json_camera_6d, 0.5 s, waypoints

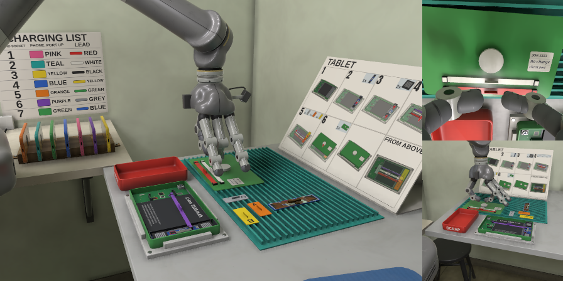R 0 37 851, 1 96 28, 35 25 -90, 19, tips 0 -23 158, 30 123 158, 0 20 160, -30 122 159. Camera 1152, 0 -95 -31
{"arm": {"position": [0.000, 0.037, 0.851], "rotation": [0.935, -0.111, 0.337, 0.354, 0.254, -0.900], "gripper": 0.019, "thumb": [0.000, -0.023, 0.158], "index": [0.030, 0.123, 0.158], "middle": [0.000, 0.020, 0.160], "ring": [-0.030, 0.122, 0.159]}}

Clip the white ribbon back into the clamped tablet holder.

{"arm": {"position": [0.002, 0.066, 0.859], "rotation": [0.935, -0.111, 0.336, 0.354, 0.254, -0.900], "gripper": 0.020, "thumb": [0.000, -0.023, 0.158], "index": [0.030, 0.125, 0.156], "middle": [0.000, 0.021, 0.160], "ring": [-0.030, 0.125, 0.156]}}
